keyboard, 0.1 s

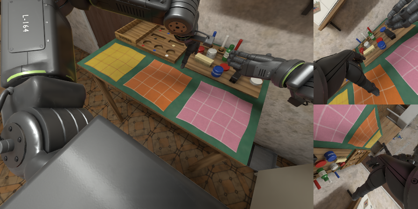R 290 255 336, 27 17 95, -92 33 21, 81, tips 13 -10 103, 18 89 104, 3 90 105, -11 90 102, -24 88 86. L 119 296 390, 0 100 0, -56 0 -83, 81, tips 13 10 103, 18 -89 104, 3 -90 105, -11 -90 102, -24 -88 86. Base. Head 34 57. Camera 1272, 0 84 54, 100 0 0

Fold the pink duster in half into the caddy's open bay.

R> a11 f17 s17 k8 e4 j7
